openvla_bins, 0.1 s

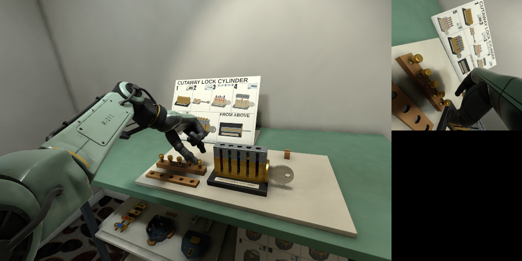R 6 71 567, 58 80 14, 40 -43 81, 25, tips 19 26 149, 20 86 150, 8 53 89, -13 48 80. Camera 358, -10 -93 -36

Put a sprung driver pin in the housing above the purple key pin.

128 131 129 128 128 128 45 128 132 128 128 124 128 128 128 128 128 128 128
